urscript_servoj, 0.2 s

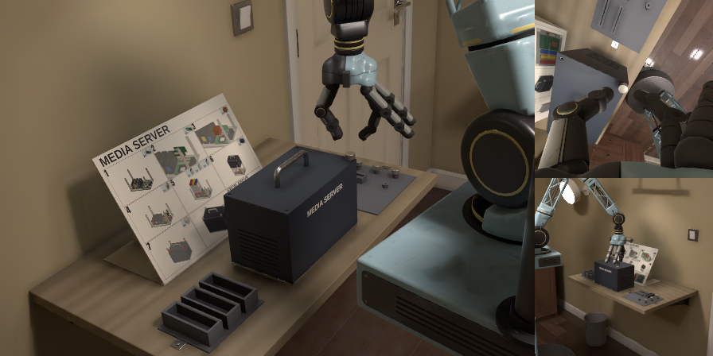R joints 9 21 -17 123 10 37 115, 541 -208 242, 0 0 -100, -84 -55 0, 33, tips 0 -30 176, 30 125 157, 0 27 178, -30 122 159. Torso joints 571. Base. Camera -271 776 796, 66 -59 -46, -70 -71 -8
servoj([0.1586, 0.3711, -0.2882, 2.1466, 0.1703, 0.6444, 1.9988])
rq_move(200)
set_thumb([0.000, -0.030, 0.176])
set_index([0.030, 0.125, 0.157])
set_middle([0.000, 0.027, 0.178])
set_ring([-0.030, 0.122, 0.159])
set_torso([0.571])
set_base([0.000, 0.000, 0.0000])

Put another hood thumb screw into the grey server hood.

servoj([0.2507, 0.3863, -0.2194, 2.0898, 0.1270, 0.6856, 1.6871])
rq_move(201)
set_middle([0.000, 0.026, 0.178])
set_ring([-0.030, 0.125, 0.156])
set_base([0.000, 0.000, -0.0001])
